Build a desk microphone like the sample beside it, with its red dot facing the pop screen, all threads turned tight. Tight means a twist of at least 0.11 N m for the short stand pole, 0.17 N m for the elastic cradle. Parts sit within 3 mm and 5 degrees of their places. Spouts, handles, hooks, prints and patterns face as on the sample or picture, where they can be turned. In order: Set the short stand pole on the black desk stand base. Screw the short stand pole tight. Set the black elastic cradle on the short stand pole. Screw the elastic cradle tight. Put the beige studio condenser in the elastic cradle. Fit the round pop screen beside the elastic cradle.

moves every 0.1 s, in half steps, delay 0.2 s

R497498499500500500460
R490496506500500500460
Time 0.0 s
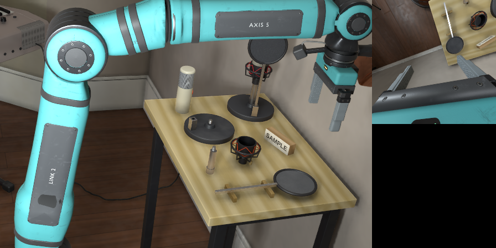C530 R598652550500600500480500598110

R477494517500500500460
R454508536500502500460
R431532556500504500468
R415558571500508500500
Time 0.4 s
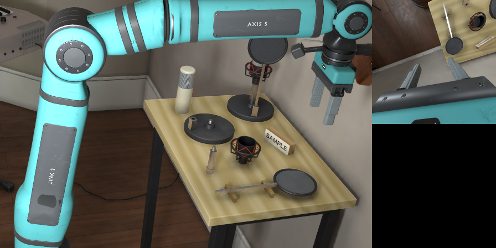C530 R597652551500600500480500598068

R405574577500512500500
R403584579502516499500
R403590579502518499500
R405592577502518499500
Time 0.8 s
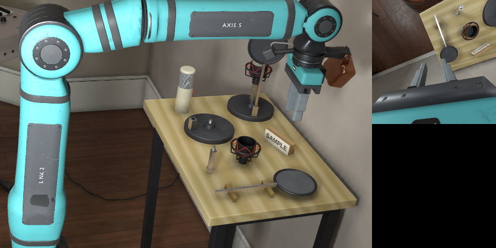C530 R583662563500600499485500599036

R406594576500518500500
R408598575500518500500
R409600573500518500500
R412600570503516501500
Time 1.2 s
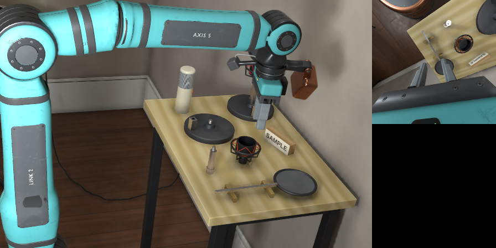C530 R567678576500600499495501600036

R416598565503512501500
R431588556503508501500
R449572540
R470548524
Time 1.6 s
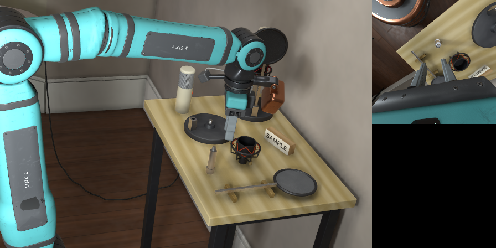C530 R554693586500600500503500600036

R485524510
hold
hold
hold
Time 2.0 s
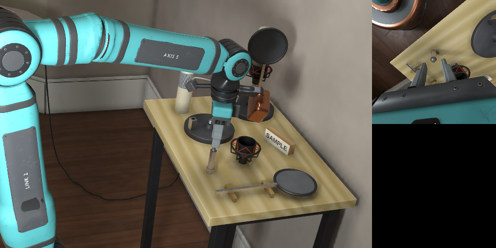C530 R547703592500600500505500600036

hold
hold
hold
R497496499
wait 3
R499516498
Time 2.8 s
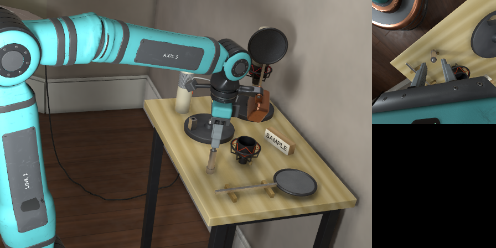C530 R547703592500600500505500600036

R498538497
R498568497
R499584498
R499580498
R499562498
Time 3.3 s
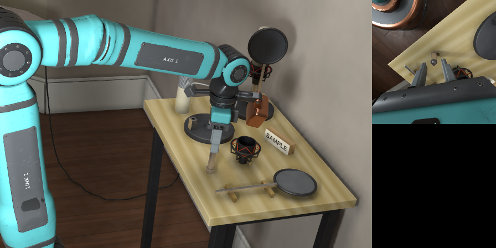C530 R547708592500600500505500600036

R499534498
hold
hold
R497498499500500500464
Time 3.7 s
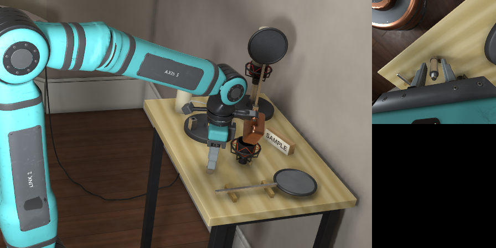C530 R547719592500600500505500600036

R497498499
hold
hold
hold
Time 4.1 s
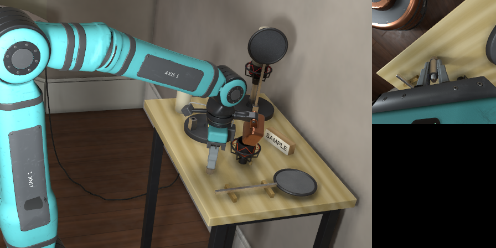C530 R547721592500600500505500600017

hold
R499478498
R499454498
R500414500
R497386507
R500388545499496498500
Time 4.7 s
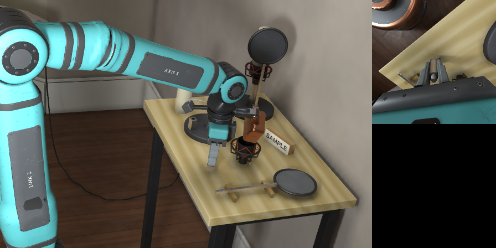C530 R547717591500600500505500600017

R500410590500494500500
R504444628500490500500
R504468647501490502500
R503484653500490500500
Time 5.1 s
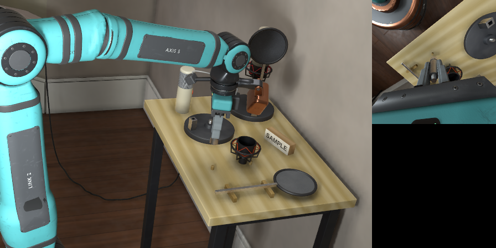C530 R547701597501600500504500600017

R502494655500490500500
R501504651500492500500
R501512642503494501500
R501522609503496501500
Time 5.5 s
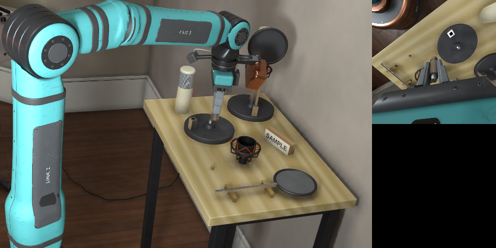C530 R548697626500600499497501600017

R500526574
R499522536
hold
hold
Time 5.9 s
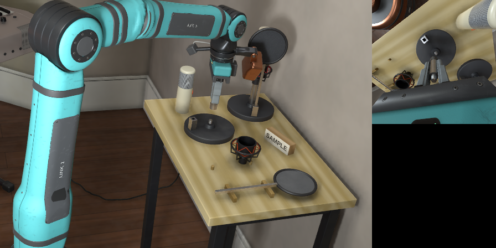C530 R548700643500600499495501600017

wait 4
R500496496
hold
hold
R499496498
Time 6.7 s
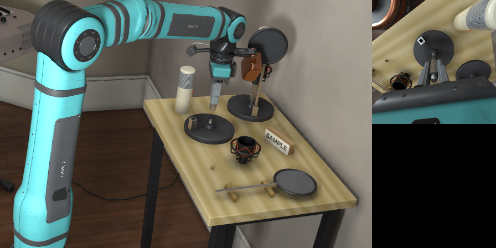C530 R548702645500600500495500600017

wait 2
R499516498
R498536497
R498548497
R498544497
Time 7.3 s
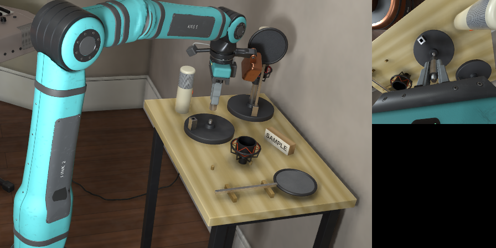C530 R548702645500600500495500600017

R499534498
R499526498500506500500
R499516498500540500500
R499506498500578500500
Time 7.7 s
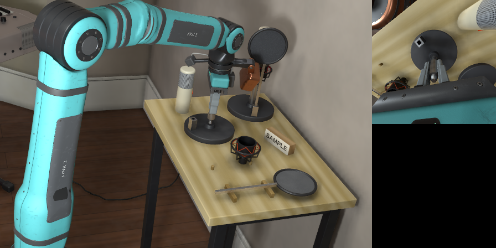C530 R548710644500600500495500600017

R499500498500608500500
R499500498500620500500
R499500498500622500500
R499500498500624500500
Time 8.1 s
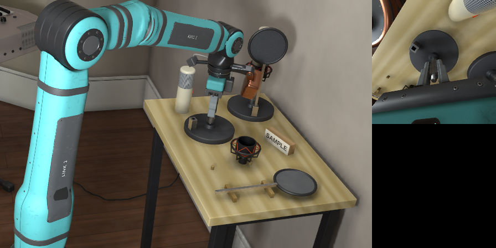C530 R548713644500600500529500596017

R499500498500624500500
R499500498500624500500
R499500498500624500500
R499500498500622500500
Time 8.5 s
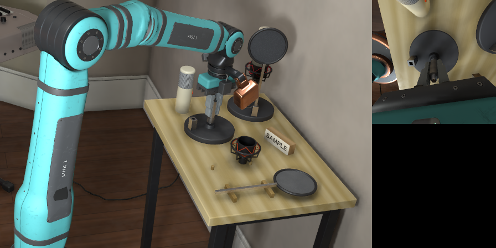C530 R548713644500600500585500553017

R499500498500624500500
R501500497500616500500
R501500497500584500500
hold
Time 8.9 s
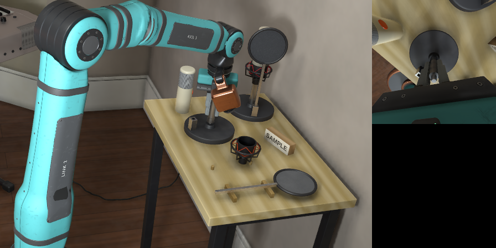C530 R548713644500600500599500485017

R501498497500516500500
hold
hold
hold
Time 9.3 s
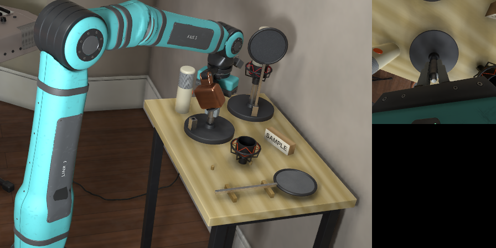C530 R548713644500600500587500450017

R499496498
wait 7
R499498498500462500510
R501500497500426500500
R501500497500394500500
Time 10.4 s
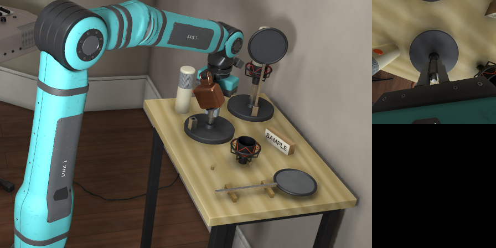C530 R548713644500600500586500449017

R499500498500388500500
R499498498500386500500
R497496499500386500500
R499496498500386500500
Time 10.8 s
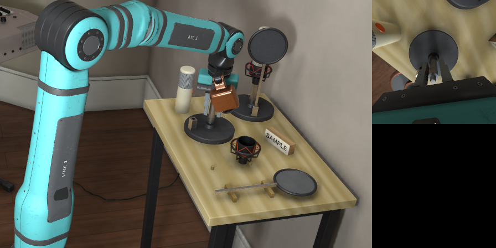C530 R548713644500600500600500496027

R499496498502392499500
R498498497502422499500
R498498497502464499473
R498498497499524498500
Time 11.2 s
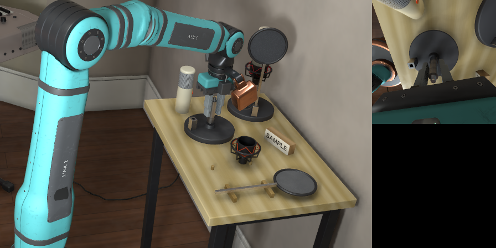C530 R548713645499600500581501558027

R499498498499572498500
R499498498500602500500
R499498498500612500500
R499498498499614498500
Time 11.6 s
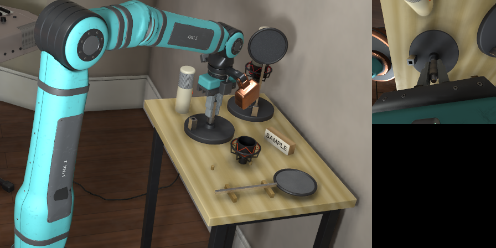C530 R548713644500600500580500560017

R499498498499614498500
R499498498500614500500
R499498498500608500500
R499498498500578500500
